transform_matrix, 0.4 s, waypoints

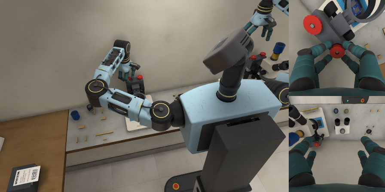R 381 -304 1291, 0 0 -100, 0 100 0, 101, tips 18 -59 131, 19 59 131, -19 59 131, -19 -59 131. L 512 325 1072, 5 0 -100, -78 63 -4, 20, tips 18 18 131, 19 -18 131, -19 -18 131, -19 18 131. Base. Camera -395 339 1875, 68 -7 -73, -19 -98 -8
right matrix: -1.000 0.000 -0.004 0.381 0.000 1.000 0.000 -0.304 0.004 0.000 -1.000 1.291; gripper: 0.101; thumb: 0.018 -0.059 0.131; index: 0.019 0.059 0.131; middle: -0.019 0.059 0.131; ring: -0.019 -0.059 0.131
left matrix: -0.628 -0.777 0.048 0.512 -0.778 0.629 -0.003 0.325 -0.028 -0.039 -0.999 1.072; gripper: 0.020; thumb: 0.018 0.018 0.131; index: 0.019 -0.018 0.131; middle: -0.019 -0.018 0.131; ring: -0.019 0.018 0.131
base: 0.000 0.000 0.000

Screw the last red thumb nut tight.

right thumb: 0.019 -0.061 0.131; index: 0.019 0.058 0.131; ring: -0.019 -0.059 0.132
left matrix: 0.236 -0.971 0.044 0.511 -0.972 -0.236 -0.001 0.326 0.012 -0.043 -0.999 1.073; gripper: 0.009; thumb: 0.018 0.012 0.131; index: 0.019 -0.013 0.131; middle: -0.019 -0.012 0.131; ring: -0.019 0.013 0.131
base: 0.000 -0.001 0.000
